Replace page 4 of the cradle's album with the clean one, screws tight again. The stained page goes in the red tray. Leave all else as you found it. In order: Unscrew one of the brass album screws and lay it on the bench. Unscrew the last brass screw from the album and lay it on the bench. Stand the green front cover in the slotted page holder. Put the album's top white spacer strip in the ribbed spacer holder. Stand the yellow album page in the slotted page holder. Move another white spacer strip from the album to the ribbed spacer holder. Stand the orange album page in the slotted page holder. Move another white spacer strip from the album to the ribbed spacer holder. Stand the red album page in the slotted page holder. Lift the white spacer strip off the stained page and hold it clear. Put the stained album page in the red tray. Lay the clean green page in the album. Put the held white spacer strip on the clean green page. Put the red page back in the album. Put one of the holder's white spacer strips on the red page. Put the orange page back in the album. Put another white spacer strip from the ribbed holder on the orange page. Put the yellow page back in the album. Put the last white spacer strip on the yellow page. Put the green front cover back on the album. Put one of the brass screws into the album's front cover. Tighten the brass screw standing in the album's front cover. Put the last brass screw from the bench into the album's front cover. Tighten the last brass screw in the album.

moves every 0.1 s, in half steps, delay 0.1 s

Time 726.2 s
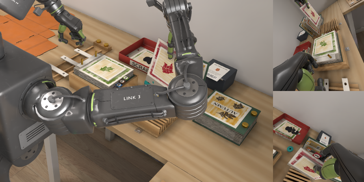C538 R539647499477597497570518569002t515538624i523555625m507555625r490542556l478542551e540621410 L445677546500600500400500508019t517476606i517430607m507456574r490459566l479461560e346623545

R452456527492540546500 L446528501498438501500
R445464531493540548500 L457532499498436501500
R442472530493540548500 L467534499500436500500
R441482529491540549500 L477536498500436500500
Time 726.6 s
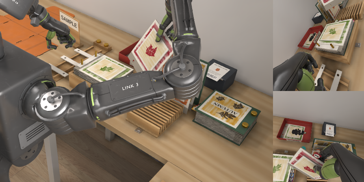C538 R525638506441581505575551542002t515538624i523555625m507555625r490542556l478542551e537617421 L435686546500600500410500457019t517476606i517430607m507456574r490459566l479461560e337625542

R439490527491540549500 L482540497500438500500e518500509
R440508524493540548500 L485542497500442500500
R440524522494542549500e507524499 L485542497500448500500
R440540519494542549500e511530491 L487542497500460500500
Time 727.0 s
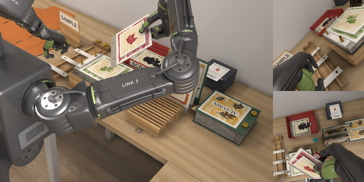C538 R511640513421556523560578517002t515538624i523555625m507555625r490542556l478542551e538620425 L431695546500600500434500425019t517476606i517430607m507456574r490459566l479461560e341626544

R442550518493540548500e513538487 L492538496500474500500
R446556516493538545500e513542484 L496530498500486500500
R451558513493536542500 L499520498
R462560508495530535500 L499508498
